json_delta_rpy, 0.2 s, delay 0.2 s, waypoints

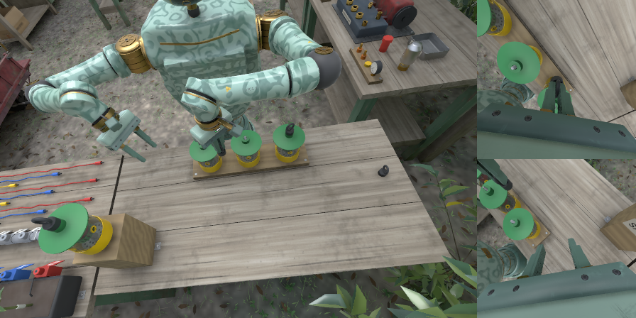R 432 -200 1059, 23 41 -88, 87 -50 0, 46. L 438 21 1035, 0 0 -100, 63 -78 0, 7. Base. Camera 814 117 1581, -51 -7 -86, 8 99 -12

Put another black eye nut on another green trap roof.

{"right": {"position": {"x": -0.5, "y": -1.0, "z": -0.7}, "rotation": {"roll": 0.1, "pitch": 0.0, "yaw": 0.0}}, "left": {"position": {"x": -42.3, "y": -86.8, "z": -5.0}, "rotation": {"roll": -0.1, "pitch": 0.1, "yaw": 9.7}, "grip": 0.05}, "base": {"forward": -0.1, "left": -0.2, "turn_left": 0.0}}
